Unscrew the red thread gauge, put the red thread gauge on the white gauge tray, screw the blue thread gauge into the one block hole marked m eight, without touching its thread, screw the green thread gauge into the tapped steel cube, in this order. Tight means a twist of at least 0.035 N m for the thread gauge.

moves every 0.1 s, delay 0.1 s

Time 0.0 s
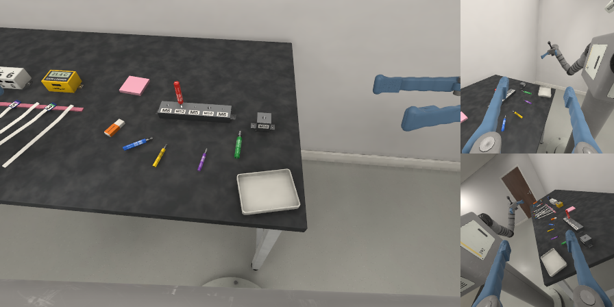C556 R561573323403520512518535592124e619621258 L415569308596507527526511404124e378624238

hold
L502501503500501502500
L504503507500502504500
L510508516501504509500
L516513526502506515460
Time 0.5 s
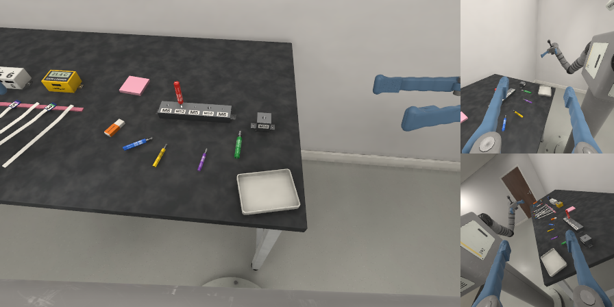C556 R561573323403520512518535592124e619621258 L415570310596509526525512404124e377623239

L523517538503508521460
L528522546503510526460
L531525551504511529464e462443548
L532527553504512530500e468438554
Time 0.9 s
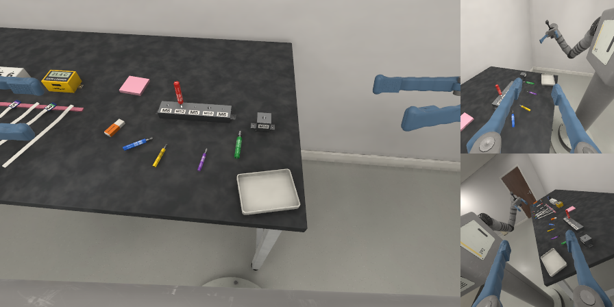C556 R561573323403520512518535592124e619621258 L423575321594530517511519402061e368613247

L531528552504511530500e477440559
L528528551504510529500e489447561
L526527549504509528500e504460565
L527527550504509527500e516469569
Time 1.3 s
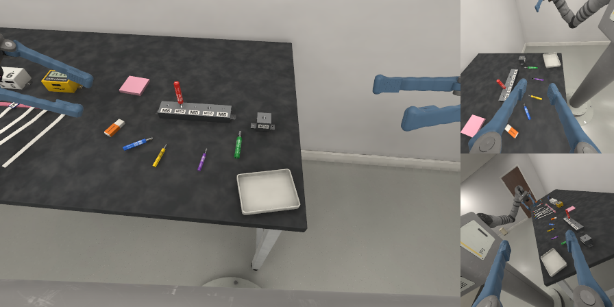C556 R561573323403520512518535592124e619621259 L433584338581559506490523403048e360594265

L528528551504509528500e526473572
L530529552505510528500
L531529553505511529500
L531530553505511530500
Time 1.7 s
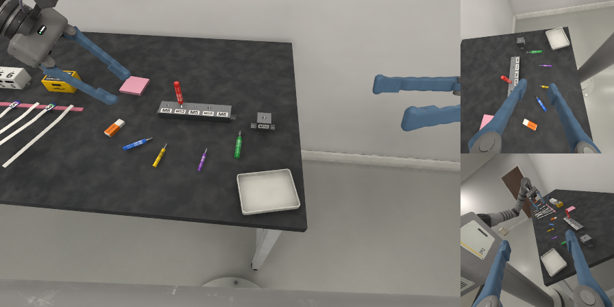C556 R561573323403520512518535592124e619621259 L442593354561580500473521406048e366585288

L532530553505511530500
L531531553505511530500
L530531552505511530500
L529532550505511529500
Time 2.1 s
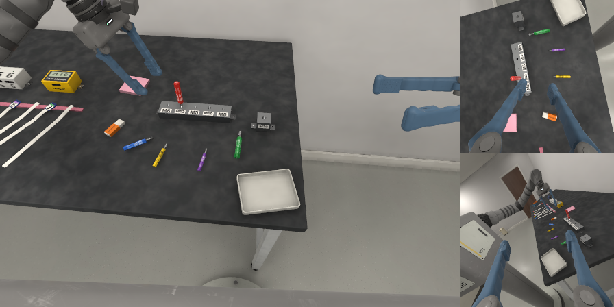C556 R561573323403520512518535592124e619621258 L452603371532595497456513411048e381574309

L526532545504510526500
L521533536504508521500e551481529
L515534526503506515500e538491519
L509533515503504509500
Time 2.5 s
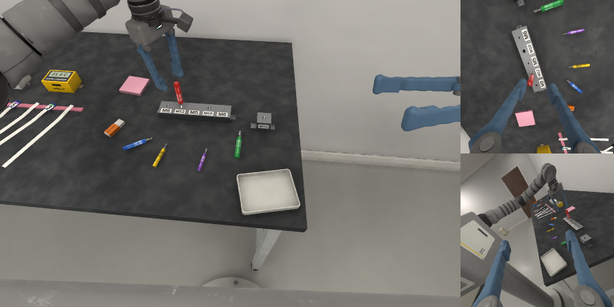C556 R561573323403520512518535592124e619621258 L459614384506600498444502417048e400565323

L505529507
L503523503
L501515501
L501508500
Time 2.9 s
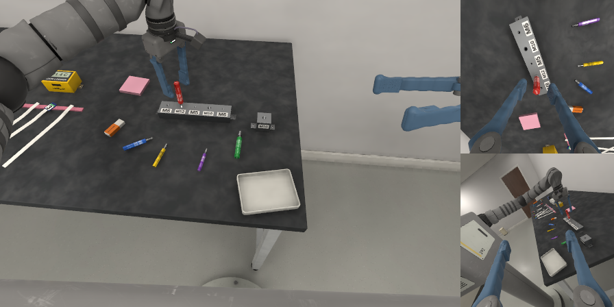C556 R561573323403520512518535592124e619621258 L461623387500600500442500418048e406566325

hold
hold
hold
L501501500500500500479
L501501501500500500460
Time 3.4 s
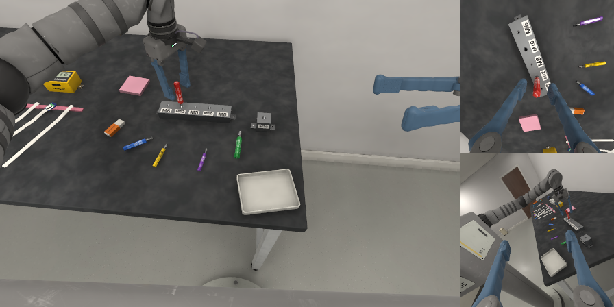C556 R561573323403520512518535592124e619621258 L461624387500600500442500419048e405568325

L501501501500500500460
L501501500500500500460
L500500500500500500473
hold
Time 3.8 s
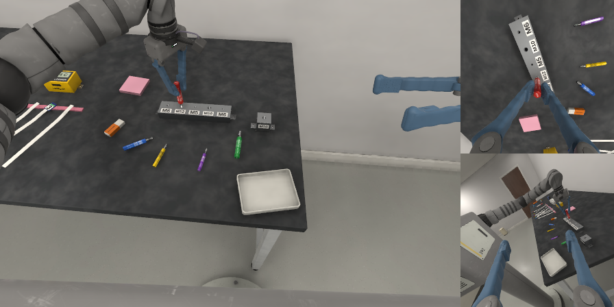C556 R561573323403520512518535592124e619621258 L461625387500600500442500418012e406568325

L500500500
L500500500500496500500
L500500500500475500500e500499500
L500500500500452500500e501501500
L500500500500434500500e501501500
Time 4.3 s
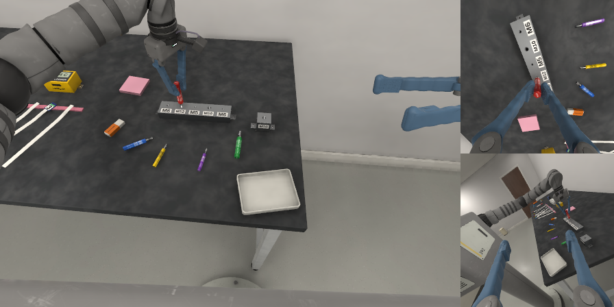C556 R561573323403520512518535592124e619621258 L461625387500600500448500415012e406568325

L500500500500426500500e500500500
L500500500500423500500e501501500
L500500500500421500500e500500500
L500500500500421500500e500499500
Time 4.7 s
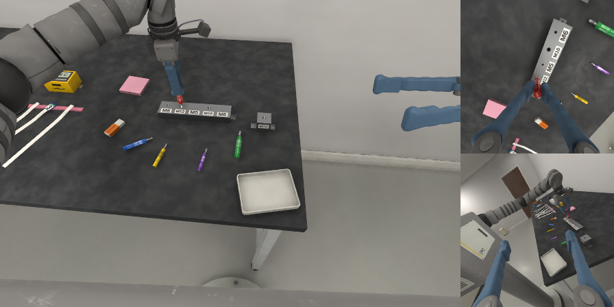C556 R561573323403520512518535592124e619621258 L461625387500600500521500402012e406568325

L500500500500421500500e500499500
L500500500500421500500e500500500
L500500500500421500500e500500500
L500500500500421500500e501501500
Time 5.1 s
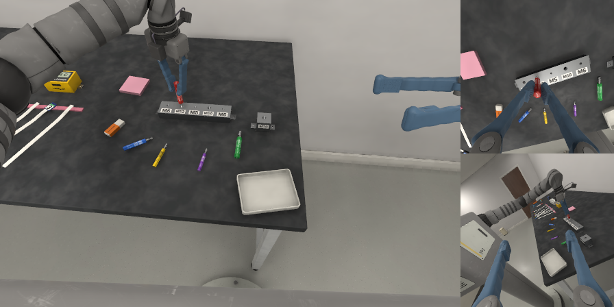C556 R561573323403520512518535592124e619621258 L461624387500600500588500453012e406568325

L500500500500421500500e500500500
L500500500500421500500e500499500
L500500500500421500500e500501500
L500500500500421500500e500500500
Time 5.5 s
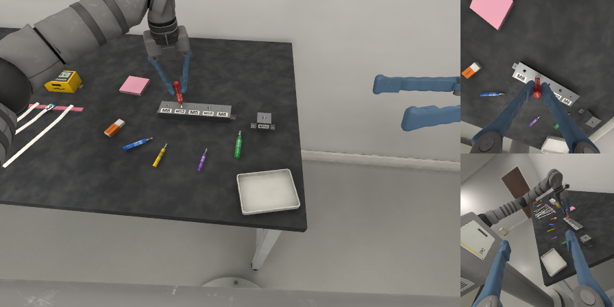C556 R561573323403520512518535592124e619621258 L461624387500600500593500537012e406568325

L500500500500421500500e500500500
L500500500500421500500e500501500
L500500500500421500500e500500500
L500500500500421500500e500500500
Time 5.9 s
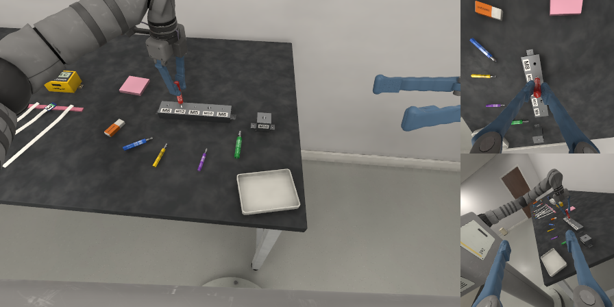C556 R561573323403520512518535592124e619621258 L461624387500600500531500595012e406568325

L500500500500421500500e500501500
L500500500500421500500
L500500500500421500500
L500500500500421500500
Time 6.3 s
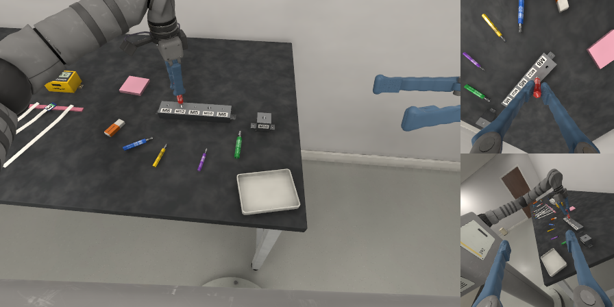C556 R561573323403520512518535592124e619621258 L461624387500600500447500585012e406568325

L500500500500425500500e508523498
L500500500500445499500e507522498
L500500500500468499500
hold
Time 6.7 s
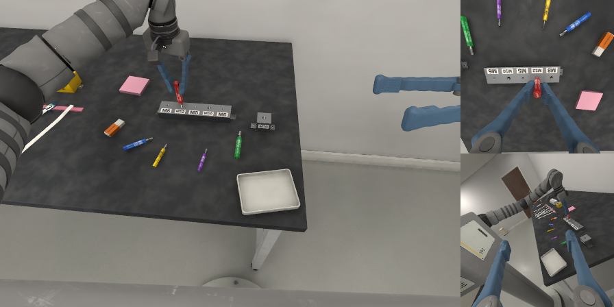C556 R561573323403520512518535592124e619621258 L461624387500600500402500521012e408574324

hold
hold
hold
L500500500500500500515
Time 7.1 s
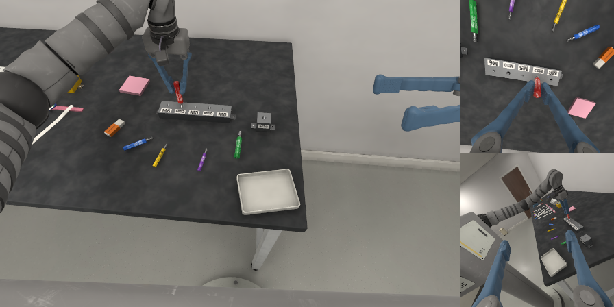C556 R561573323403520512518535592124e619621258 L461624387500600500400500509012e409576324

hold
hold
hold
hold
hold
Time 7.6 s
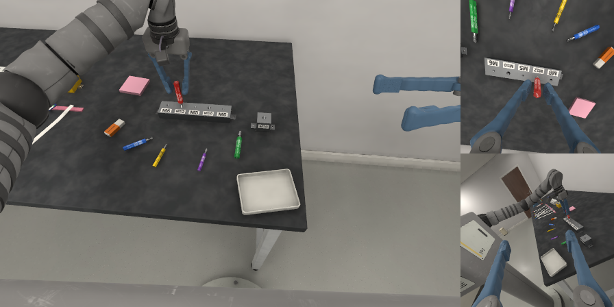C556 R561573323403520512518535592124e619621258 L461624387500600500400500509027e409576324

L500500500500504500500
L500500500500525500500
L500500500500549500500
L500500500500568500500e492478502
L500500500500577500500
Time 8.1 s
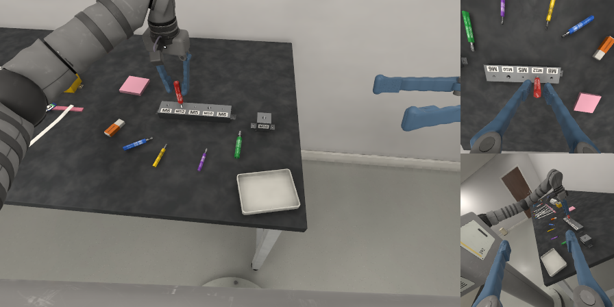C556 R561573323403520512518535592124e619621258 L461624387500600500405500530027e408574324

L500500500500579500500
L500500500500580500500
L500500500500581500500
L500500500500581500500
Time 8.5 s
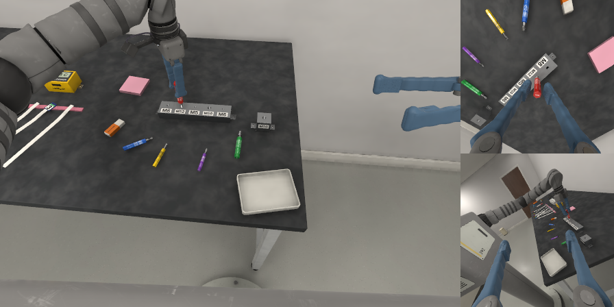C556 R561573323403520512518535592124e619621258 L461624387500600500460500592027e406567325

L500499500500581500500
L500500500499581500500
L500500500499581500500
L500500500500581500500
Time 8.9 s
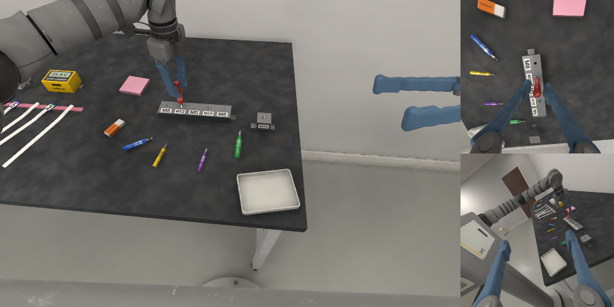C556 R561573323403520512518535592124e619621258 L461624387500600500547500588027e405561325

L499499500500581499500
L499500500500581500500
L499499500500581500500
L500500500500581500500e500490500
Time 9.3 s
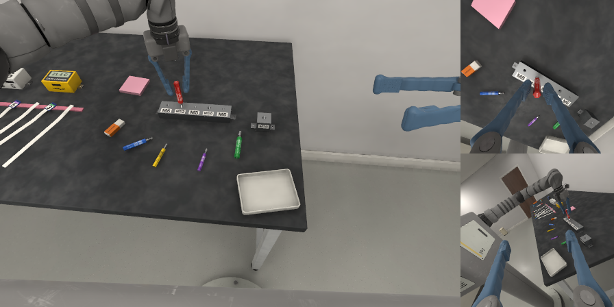C556 R561573323403520512518535592124e619621258 L461624387500600500598500518027e405556326

L500499500500581500500
L500500500500581500500
L500500500500582500500
L500500500500582500500
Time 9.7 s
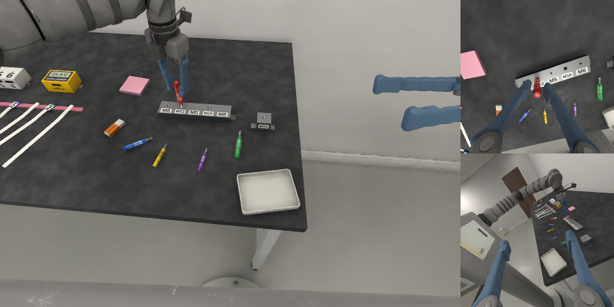C556 R561573323403520512518535592124e619621258 L461624387500600500576501435027e405552326

L500500500500581500500
L500500500499581500500
L500500500499581500500
L500500501500581500500
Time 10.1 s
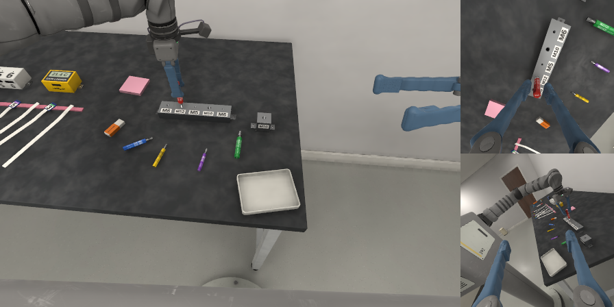C556 R561573323403520512518535592124e619621258 L461624387500600500496500400027e405549326

L500500500500581500500
L500500500500581500500
L500499500500581500500
L500500500500577500473
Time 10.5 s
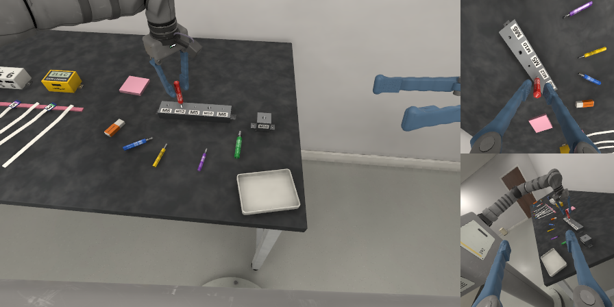C556 R561573323403520512518535592124e619621258 L461624387500600500419500441027e406545326

L501500500500557500500
L500500500
hold
hold
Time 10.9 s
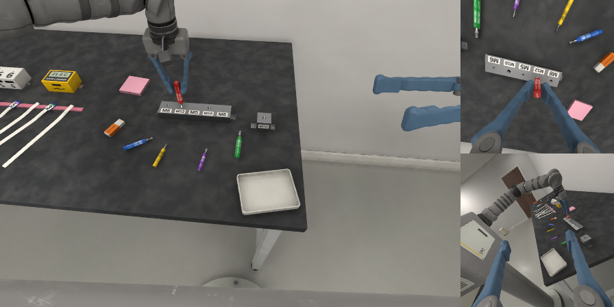C556 R561573323403520512518535592124e619621258 L461624387500600500400500505013e407543325

hold
L500500500500496500500
L500499500500475500500e499506500
L500499500500451500500
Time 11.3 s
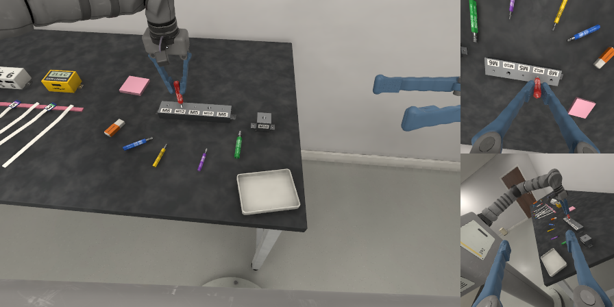C556 R561573323403520512518535592124e619621258 L461624387500600500400500508012e407543325

L500499500500433500500
L500499500500424500500
L500499500500421500500
L500499500500419499500
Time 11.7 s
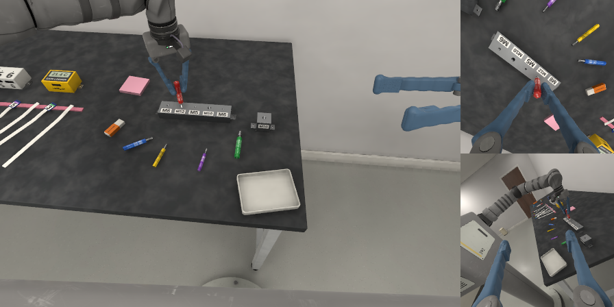C556 R561573323403520512518535592124e619621258 L461624387500600500414500449012e406546326

L500499500500419499500
L500499500500419499500
L500499500500419500500
L500499500500419500500
